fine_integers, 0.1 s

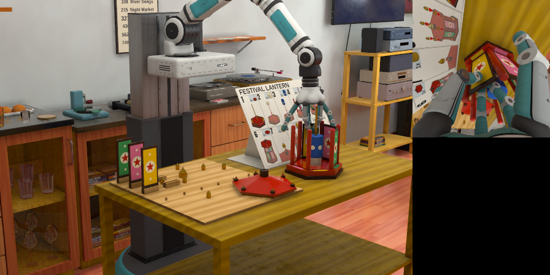R 671 96 146, 8 -3 -100, 78 -62 8, 6, tips 0 -9 145, 89 -29 145, 7 10 148, -7 10 147, -90 -29 145. Base. Camera 1928 -1527 605, -73 65 -24, 67 75 0
67098,9620,14564,27750,13336,919,584,0,-897,14532,8891,-2923,14467,687,964,14805,-663,996,14749,-8961,-2921,14528,0,0,0

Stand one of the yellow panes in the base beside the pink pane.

67147,9644,14445,27754,13335,908,505,0,-897,14432,8897,-2936,14459,687,964,14705,-663,996,14649,-8948,-2928,14535,1,-11,1
